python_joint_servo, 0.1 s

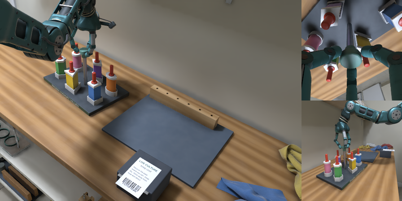R joints -25 45 65 -2 -76 -166, 594 255 182, -13 8 -99, -97 -23 11, 37, tips 0 -28 152, 23 13 153, -23 13 153. Torso joints 790. Base. Camera -79 -485 711, 68 41 -61, 58 -81 10
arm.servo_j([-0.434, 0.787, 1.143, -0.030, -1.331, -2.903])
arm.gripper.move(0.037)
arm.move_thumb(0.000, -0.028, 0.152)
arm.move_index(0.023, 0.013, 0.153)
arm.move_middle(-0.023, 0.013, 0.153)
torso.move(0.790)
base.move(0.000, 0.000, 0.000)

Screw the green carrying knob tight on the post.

arm.servo_j([-0.446, 0.784, 1.149, -0.110, -1.347, -2.768])
arm.gripper.move(0.020)
arm.move_thumb(0.000, -0.026, 0.152)
arm.move_index(0.019, 0.011, 0.152)
arm.move_middle(-0.019, 0.011, 0.152)
